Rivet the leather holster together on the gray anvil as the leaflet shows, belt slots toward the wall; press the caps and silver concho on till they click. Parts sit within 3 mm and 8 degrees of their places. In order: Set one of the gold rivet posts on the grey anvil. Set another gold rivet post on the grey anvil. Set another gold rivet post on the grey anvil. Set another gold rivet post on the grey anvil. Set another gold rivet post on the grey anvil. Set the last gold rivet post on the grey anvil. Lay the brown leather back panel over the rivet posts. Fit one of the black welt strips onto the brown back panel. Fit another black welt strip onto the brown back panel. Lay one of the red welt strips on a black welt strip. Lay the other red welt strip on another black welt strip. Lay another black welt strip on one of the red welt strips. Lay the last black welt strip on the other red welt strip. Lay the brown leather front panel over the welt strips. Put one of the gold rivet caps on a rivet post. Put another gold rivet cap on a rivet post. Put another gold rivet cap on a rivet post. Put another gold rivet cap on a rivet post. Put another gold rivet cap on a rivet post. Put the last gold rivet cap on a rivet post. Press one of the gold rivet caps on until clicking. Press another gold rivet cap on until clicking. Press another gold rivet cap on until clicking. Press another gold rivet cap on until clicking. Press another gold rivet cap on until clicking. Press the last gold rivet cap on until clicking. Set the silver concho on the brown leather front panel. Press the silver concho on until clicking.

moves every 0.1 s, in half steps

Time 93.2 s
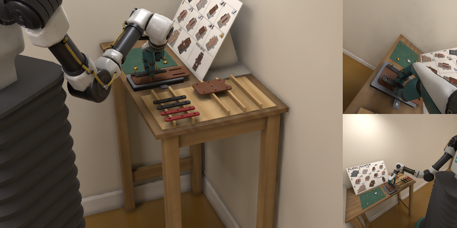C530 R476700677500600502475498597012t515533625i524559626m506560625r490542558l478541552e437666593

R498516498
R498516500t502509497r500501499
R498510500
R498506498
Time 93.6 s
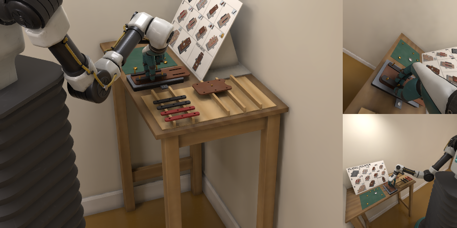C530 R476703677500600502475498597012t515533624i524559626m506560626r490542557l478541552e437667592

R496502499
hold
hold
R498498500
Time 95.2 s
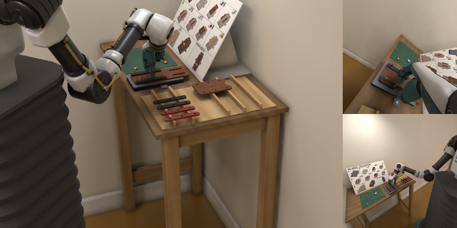C530 R477698675500600502475498597023t515528625i524566626m506565626r490541560l478541555e437667592

R525470433i500499500m500499500r499501504l501498503
R535486411498498500500r500501503l501499503
R536494402498496500500r500500502l501499503
R537496400l500500502
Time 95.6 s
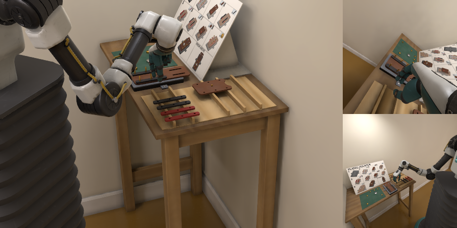C530 R484695658500600502473498596022t515528625i524566626m506565626r490542564l479539559e445670578

R535498400r500499501
R534498403498498500500
R534498405498496500500r500499501
R536498404r500499501
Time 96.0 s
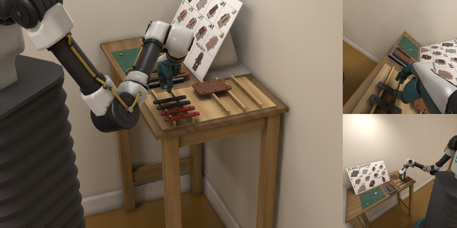C530 R491695638500600501471499596022t515528625i524565626m506565626r490541565l478539559e457669554

R536498404r500499501
R531500413498498500500
R524508431
R516516454500498500500
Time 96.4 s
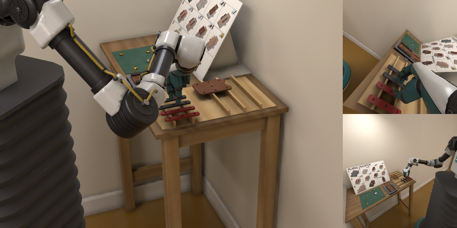C530 R497697621500600500470500595022t515528625i524565626m506565626r490540566l478539559e469656531

R508520478500498500500
R503516493
R500508500
R498502500
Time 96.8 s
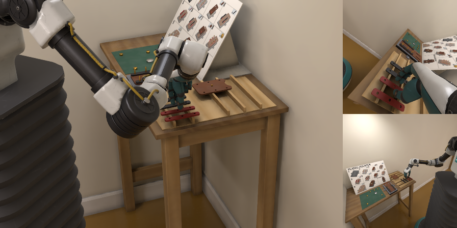C530 R498700620500600500469500595022t515528625i524565626m506565626r490540566l478539559e470654527

hold
hold
R498508500
R496520501
R496524503
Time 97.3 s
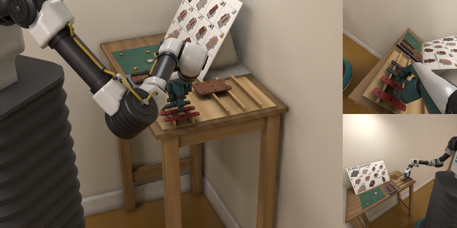C530 R497702619500600500469500595022t515528625i524565626m506565626r490540566l478539559e469655528

R498518502
R498508502
R498502500
hold
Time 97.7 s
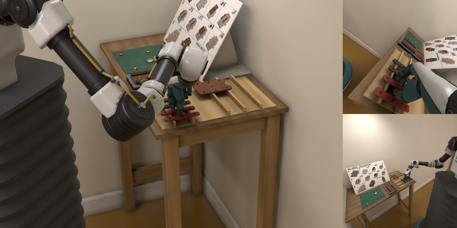C530 R497705620500600500469500595022t515528625i524565626m506564626r490540566l478539559e467657529

hold
hold
Rt500506500i500493500m500494500
R498498500
Rt500506500i499492499m500494500
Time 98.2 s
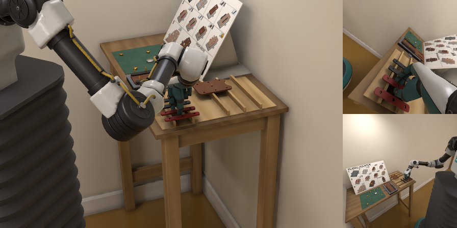C530 R497705619500600500469500595014t515532625i524560626m506560626r490540566l478539559e467657529

Rt500502499i499496499m500498499
Rt501506498i499496498m500497498r500500499
Rt501509497i499495498m500497498r500500497l501500497
hold
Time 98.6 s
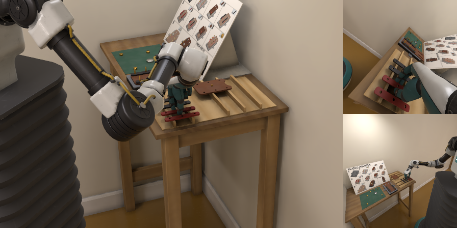C530 R497705619500600500469500595012t515532624i524559626m507559625r490540564l479539558e467657529

Rr500500497
R498488502m499496499r500500497l500500498
R498478502
R497458505r500500497l500501498
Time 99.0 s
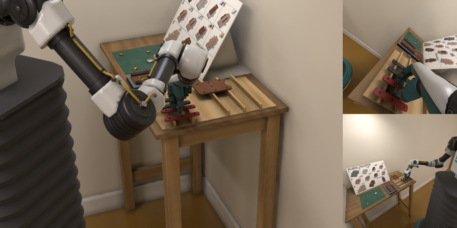C530 R497702620500600500469500595012t514532624i524559626m506559626r490540561l479539555e468656528

R492446514
R481450544r500501498l500501498
R469466577
R461484600
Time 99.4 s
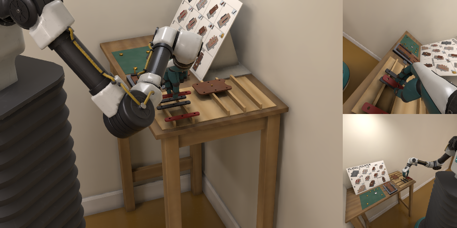C530 R494694629500600500469500595012t514532624i524559626m506559626r490541558l478541553e467660536

R458494609r499501499l500501499
R457496611
R458496609
R458496607
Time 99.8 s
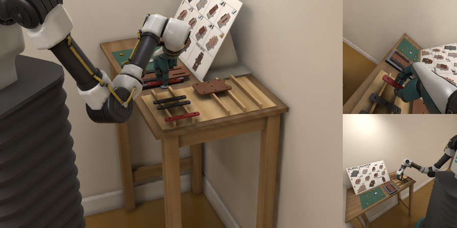C530 R486694652499600500469500595012t514532624i524559626m506559626r490541558l478542552e452670566

R456496607
R456496607
R456496605
R456496605
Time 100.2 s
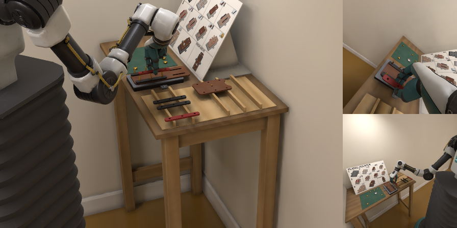C530 R478694673499600500469500595012t514532624i524559626m506559626r490541558l478542552e441667590

R459496603
R463500590
R471506568
R481512542
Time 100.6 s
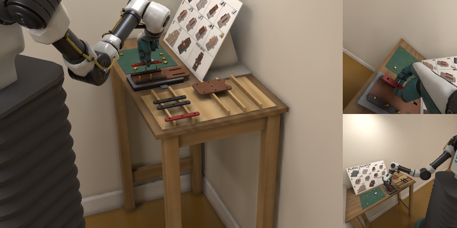C530 R472696690500600499469500595012t514532624i524559626m506559626r490541558l478542552e436659604

R489514520
R495510505
hold
hold
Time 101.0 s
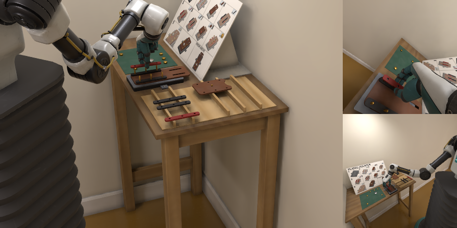C530 R471698691500600500469500595012t514532624i524559626m506559626r490541558l478542552e435658606

hold
R496498501503500495500
R494500501507502493500
R494504501
R496506499
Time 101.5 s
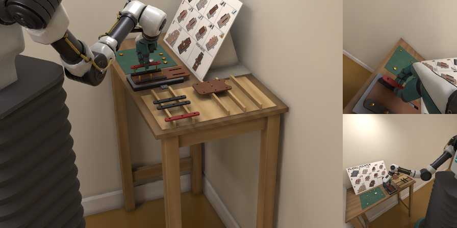C530 R471698692503600503470498595012t514532624i524559626m506559626r490541558l478542552e433659605

R498506500
R498508498
R498508498i500496499m500496498r500501500
R498510498
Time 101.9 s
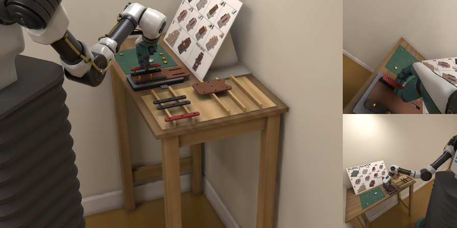C530 R471701692503600503470498595012t514532624i524559626m506559626r490542557l478542552e433660604

R498508500
R498508500
R498506498
R498506498
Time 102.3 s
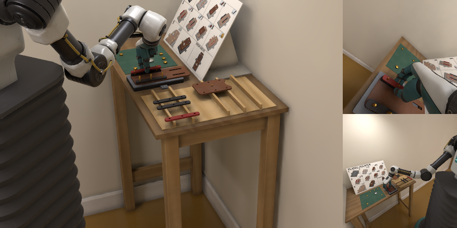C530 R471703692503600503470498595012t514532624i525559626m506559625r490542558l478542552e434660604

R498504498
hold
hold
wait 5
R496498499t500504499i499498499m500498499
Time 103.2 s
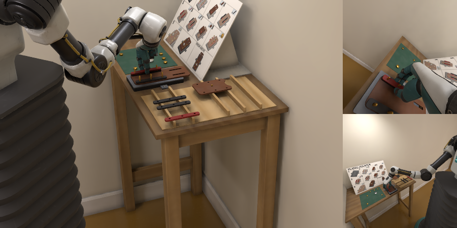C530 R471704692503600503470498595012t514532624i525559626m506559625r490542558l478542552e434660604

Rt501500500i500499500m500499500
Rt500498500i500502500m500502500
R498498498t500496500i500504500m500504500
Ri500504500m500504500
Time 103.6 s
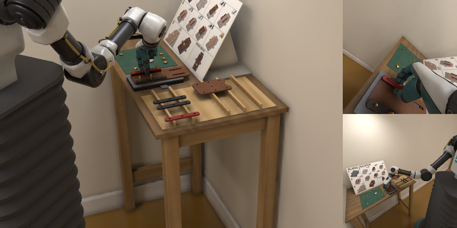C530 R471704692503600503470498595017t514530624i524561626m506561626r490542558l478542552e433660604

R498496498i500503500
R498488498t500498500
R500476498t500499500i500503500m500501500r500500501l500500501
R502460487t500501500i500502500r500498503l500500502
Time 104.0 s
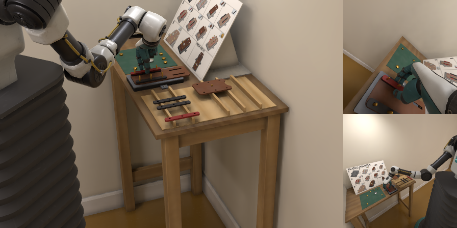C530 R471702691503600503470498595022t514527624i524565626m506564626r490542558l478542552e433660604

R507450472t501501500i500501500r500497504l501498505
R518462442i499499500r500498504l500499503
R530480416
R537494398498498502500r500500502l500500502
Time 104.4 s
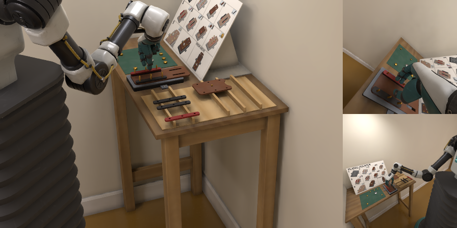C530 R475695681503600503470498595022t515528624i524565626m506565626r490539562l478540556e435664597

R539498396r500500502
R539498396
R537498398498500502500r500500502
R535496398r500501501l501499501
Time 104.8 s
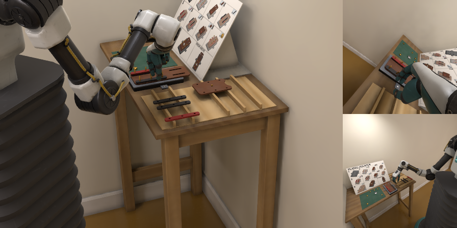C530 R482695660502600503469498595021t515528624i523565626m506565626r490539565l478540558e444670578

R537498396496500503500r500501501
R537498398
R539498396
R537498398
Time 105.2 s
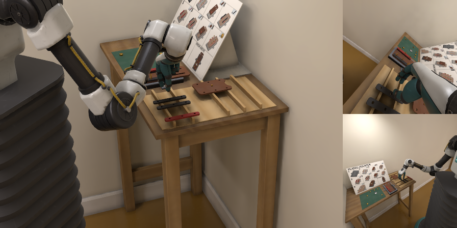C530 R490696640501600501469499595021t515528624i523565626m506565626r490540566l479539559e457668553

R537498396
R535496400498500502500
R534498405
R530504418
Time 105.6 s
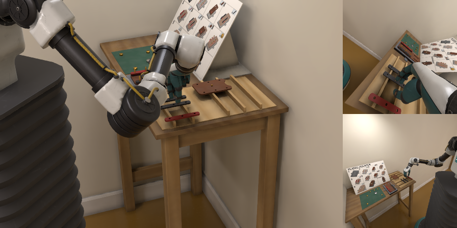C530 R497696619501600501469500595021t515528624i523565626m506565626r490540566l479539559e472650525

R524512439
R514518465498500500500
R505520485
R500512498
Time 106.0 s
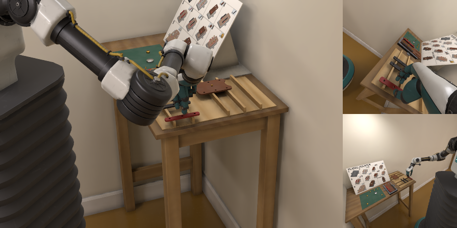C530 R501699610500600500469500595021t515528624i523565626m506565626r490540566l479539559e478638516

R498504500
hold
hold
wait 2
R501498504
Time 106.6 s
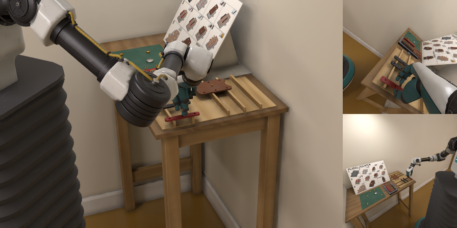C530 R501700610500600500469500595021t515528624i523565626m506565626r490540566l479539559e477639516

hold
hold
hold
R496510501
